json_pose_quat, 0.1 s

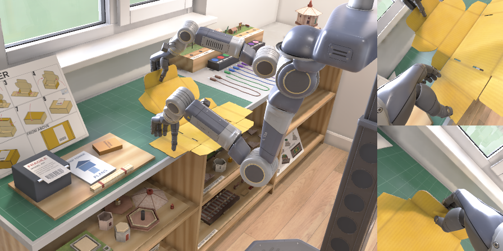R 716 6 886, -2 0 -100, 100 9 -2, 0, tips 15 39 124, 21 53 125, 5 51 125, -12 51 121, -27 53 109. L 491 210 791, 0 0 -100, -89 46 0, 80, tips 15 1 124, 21 -94 125, 4 -94 125, -12 -94 122, -27 -92 108. Base. Camera -292 1171 1572, 51 -70 -50, -78 -62 6
{"right": {"position": [0.716, 0.006, 0.886], "rotation": [0.007, -0.676, -0.737, 0.006], "gripper": 0.000, "thumb": [0.015, 0.039, 0.124], "index": [0.021, 0.053, 0.125], "middle": [0.005, 0.051, 0.125], "ring": [-0.012, 0.051, 0.121], "little": [-0.027, 0.053, 0.109]}, "left": {"position": [0.491, 0.210, 0.791], "rotation": [0.002, 0.520, -0.854, 0.001], "gripper": 0.080, "thumb": [0.015, 0.001, 0.124], "index": [0.021, -0.094, 0.125], "middle": [0.004, -0.094, 0.125], "ring": [-0.012, -0.094, 0.122], "little": [-0.027, -0.092, 0.108]}, "base": [0.000, 0.000, 0.000]}

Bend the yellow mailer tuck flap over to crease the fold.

{"right": {"position": [0.716, 0.007, 0.887], "rotation": [0.003, -0.673, -0.740, 0.006], "thumb": [0.016, 0.054, 0.118], "index": [0.020, 0.046, 0.122], "middle": [0.004, 0.046, 0.123], "ring": [-0.012, 0.050, 0.121]}, "left": {"little": [-0.027, -0.096, 0.106]}}
